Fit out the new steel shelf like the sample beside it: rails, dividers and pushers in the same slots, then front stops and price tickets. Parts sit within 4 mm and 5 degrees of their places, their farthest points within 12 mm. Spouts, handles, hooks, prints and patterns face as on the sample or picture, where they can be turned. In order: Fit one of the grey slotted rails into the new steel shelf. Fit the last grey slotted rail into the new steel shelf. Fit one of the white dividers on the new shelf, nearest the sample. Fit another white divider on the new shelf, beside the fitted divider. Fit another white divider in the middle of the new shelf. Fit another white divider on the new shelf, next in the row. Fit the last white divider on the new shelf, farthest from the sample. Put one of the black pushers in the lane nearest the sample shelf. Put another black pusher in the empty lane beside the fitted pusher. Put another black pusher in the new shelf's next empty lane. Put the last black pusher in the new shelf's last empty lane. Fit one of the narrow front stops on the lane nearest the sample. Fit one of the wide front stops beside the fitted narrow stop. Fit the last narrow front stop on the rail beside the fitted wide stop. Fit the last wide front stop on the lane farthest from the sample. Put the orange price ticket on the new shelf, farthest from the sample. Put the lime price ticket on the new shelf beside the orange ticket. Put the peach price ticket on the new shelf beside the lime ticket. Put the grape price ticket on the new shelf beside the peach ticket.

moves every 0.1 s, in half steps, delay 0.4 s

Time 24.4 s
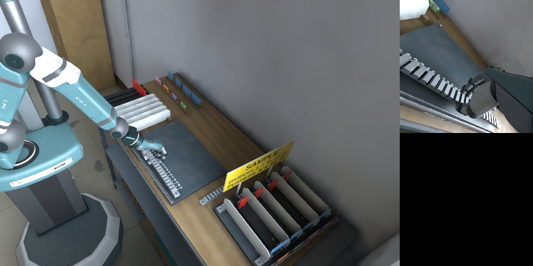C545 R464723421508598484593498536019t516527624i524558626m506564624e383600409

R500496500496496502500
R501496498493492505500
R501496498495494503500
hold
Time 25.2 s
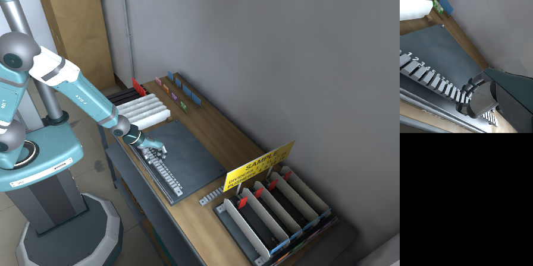C545 R464722421506598481592501539019t515528624i524558626m506564625e382599409

hold
R498502499502502494500
R496506499505504491500
R496504499503504493500
hold
R500500500t502512497m500496498
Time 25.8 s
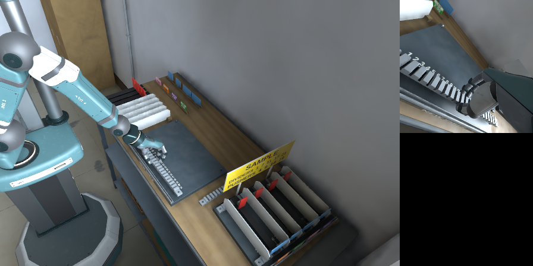C545 R464722421507598481592501539019t515528624i524558626m506564625e382599409

R502502501
R504502501
R504502501
R498502496
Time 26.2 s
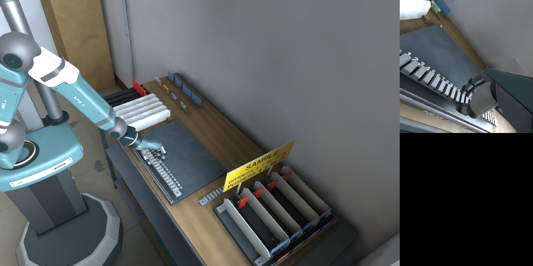C545 R463723421511598483593496537019t515528624i524558626m506564625e382599409

R492502494
R493502497
R496502502
R501504506
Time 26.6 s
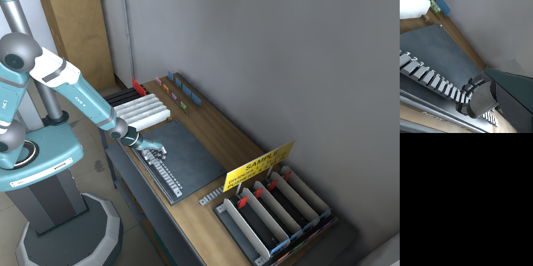C545 R464724421511598483593496537018t515528624i524558626m506564625e383600409

R505504507
R506506502500500500500
R501504498
R500502497
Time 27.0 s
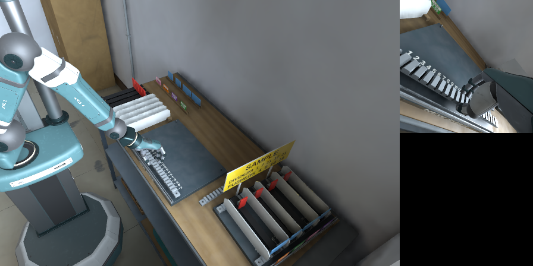C545 R463724421511598483593496537018t515528624i524558626m506564624e383600409

hold
hold
hold
hold
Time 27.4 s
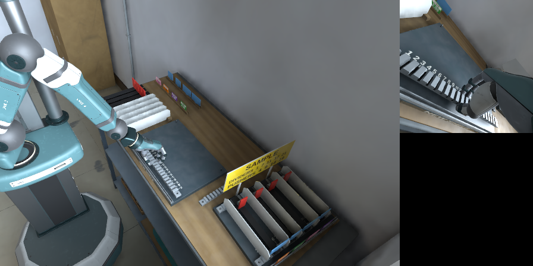C545 R463725421511598483593496537019t515527624i524558626m506564624e384600409

R500504500
R500508500
R500510500
R500508500
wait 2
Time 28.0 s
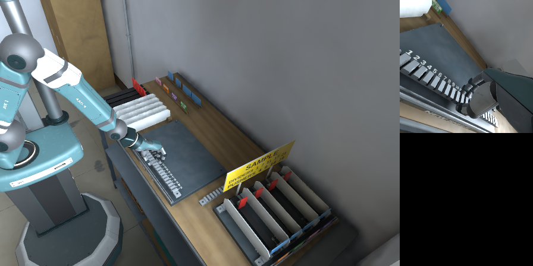C545 R463726421511598483593496537019t515527624i524558626m506564624e385601409

hold
hold
hold
Rt501507499i499496499m500499500
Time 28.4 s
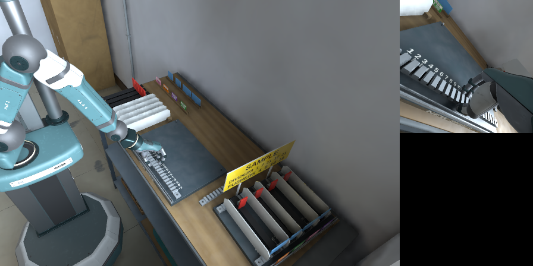C545 R463727421511598483593496537020t515527624i524559626m506564625e386601409

R500500500t500501500i500499500m500499500
Rt500498500i500502500m500502500
R497494500t500496500i500504500m500504500
R489474507
R484456513503500500500t500499500m500501500
R487464510t500502500i500507499m500499500
Rt501503500i500506499m500499500
hold
Ri500501500m500501501
R496500505t500506500i500495500m500496501
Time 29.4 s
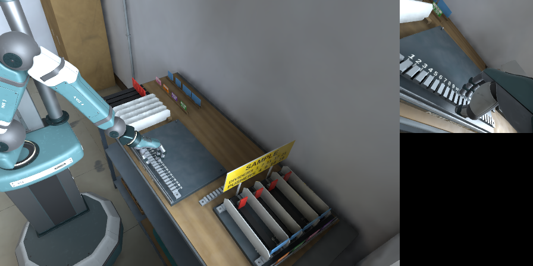C545 R462722423511598484593496537027t514523624i524562626m506567625e381599409

R481498523503498503500
R463498545508498506500t500505500i500494500m500495500
R449496566511498509500t500505500i500494500m500494500
R441496576512498510500t500504500i500494500m500494500
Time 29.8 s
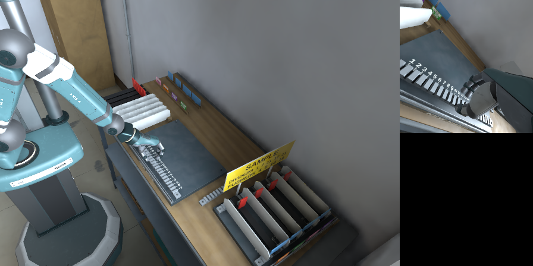C545 R461720423511598485593496537026t515526624i524568625m506567625e379598409

R442498574512496510500t500505500i500494500m500494500
R447502565511498509500t500505500i500494500m500494500
R466512545508498506500t500505500i500494500m500494500
R484524523t500505500i500495500
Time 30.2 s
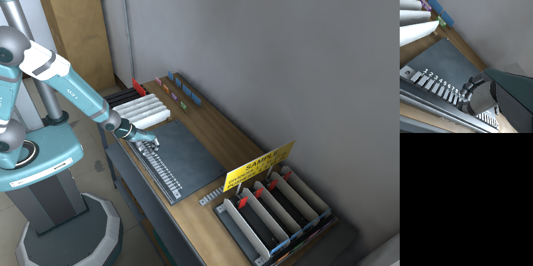C545 R454720431507599489592497538014t515532624i524561626m506561626e375597411

R495530509t500505500
R499528504t500504499i499496499m500497499
R496524502t501508497i499495498m500496498
Rt501512495i498494497m500494497
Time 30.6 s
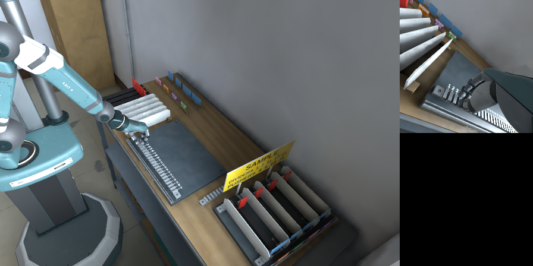C545 R444720444502600496592500540000t515538625i524554626m506553626e372595414

hold
Rt502514495
hold
hold
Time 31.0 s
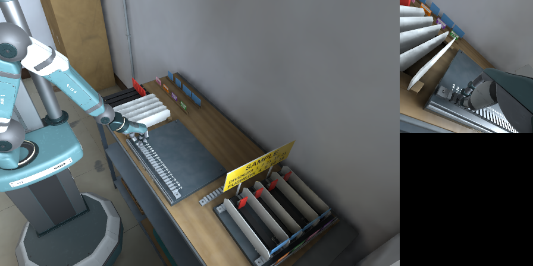C545 R444724445502600498592499540000t515539625i524549625m506549625e375597415

R498490499
R498466499
R503446500t502511497i500498500m499498499
R501446498t502511496i499497499m499497498
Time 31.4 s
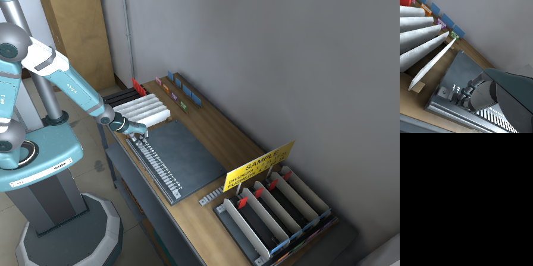C545 R444724446502600498592499540000t513539625i523547624m507548624e375597415

R502466501t502511496
R502488501
hold
hold
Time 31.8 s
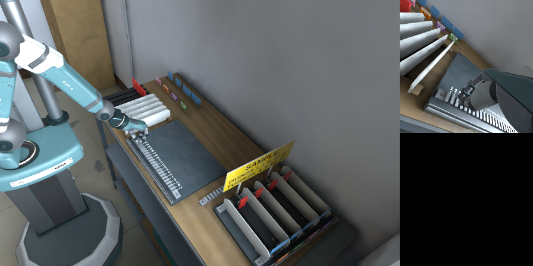C545 R444718446501600497592500540000t515541624i523549625m507549624e369595413

Rt501507498i499498499m500497499
Rt501503499i500499500m500499500
Ri500499500
Ri500499500m500499500
